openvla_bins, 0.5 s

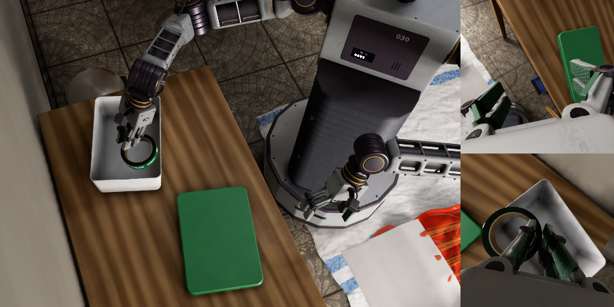R -283 -40 1383, -33 65 69, -64 -69 34, 16. L 246 159 1312, -36 69 63, -90 -8 -43, 112. Camera 1362, 5 -49 -87

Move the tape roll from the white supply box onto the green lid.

193 183 101 129 113 101 13 128 128 128 128 128 128 255
